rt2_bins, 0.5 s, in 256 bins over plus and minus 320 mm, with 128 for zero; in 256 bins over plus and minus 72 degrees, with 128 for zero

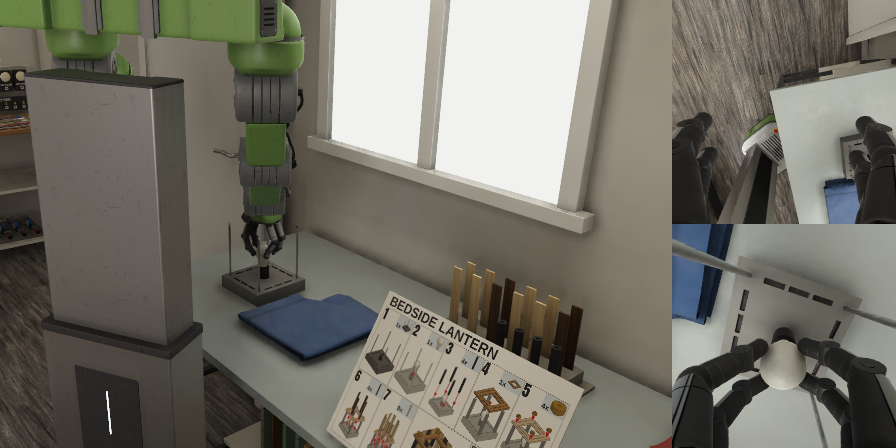R 545 30 116, 0 0 -100, 13 99 0, 26, tips 19 -21 145, 18 20 146, -18 20 146, -18 -21 146. L 470 423 339, 0 -1 -100, 75 -66 0, 126, tips 18 74 147, 18 -74 147, -18 -74 147, -18 74 147. Base. Camera -1012 -714 826, 89 30 -34, 34 -94 4

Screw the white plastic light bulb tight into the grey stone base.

0 128 128 128 128 128 23 233 128 128 128 128 128 128 128 128 128 128 128 128 128 128 128 128 128 128 0 128 128 128 128 128 128 128 128 128 128 128 128 128 128 128
